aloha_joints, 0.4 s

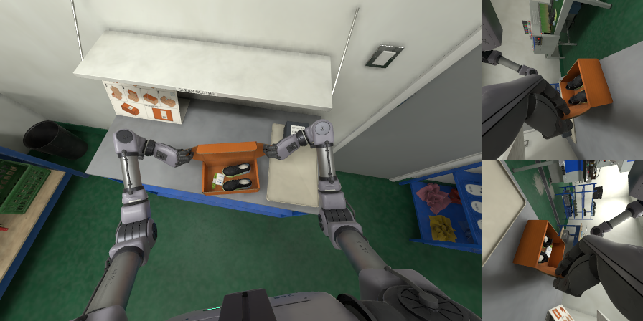R joints 19 16 96 79 -105 -133, 501 -175 178, 48 58 -65, -77 64 0, 7, tips 15 32 125, 21 52 125, 5 56 126, -12 62 121, -31 59 109. L joints 28 15 82 77 -113 -142, 526 187 177, 41 -64 -66, 84 53 0, 10, tips 15 -28 125, 21 -52 125, 5 -54 126, -12 -62 121, -30 -55 110. Torso joints 595. Base. Head -8 69. Camera 215 -8 833, 36 -5 -93, -14 -99 0
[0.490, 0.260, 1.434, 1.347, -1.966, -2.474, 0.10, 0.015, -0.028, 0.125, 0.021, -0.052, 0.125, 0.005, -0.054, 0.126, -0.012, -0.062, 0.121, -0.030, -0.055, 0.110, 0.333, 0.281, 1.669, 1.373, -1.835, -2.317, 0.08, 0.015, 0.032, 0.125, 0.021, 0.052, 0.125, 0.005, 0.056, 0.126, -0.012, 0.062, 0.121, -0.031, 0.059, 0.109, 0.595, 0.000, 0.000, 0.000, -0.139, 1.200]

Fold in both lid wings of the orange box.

[0.475, 0.265, 1.454, 1.358, -1.957, -2.468, 0.00, 0.016, -0.043, 0.121, 0.021, -0.048, 0.123, 0.005, -0.049, 0.123, -0.012, -0.061, 0.121, -0.030, -0.051, 0.109, 0.307, 0.289, 1.699, 1.380, -1.811, -2.306, 0.00, 0.016, 0.047, 0.120, 0.021, 0.047, 0.122, 0.005, 0.050, 0.122, -0.012, 0.061, 0.121, -0.030, 0.059, 0.109, 0.595, 0.000, 0.000, 0.000, -0.139, 1.200]
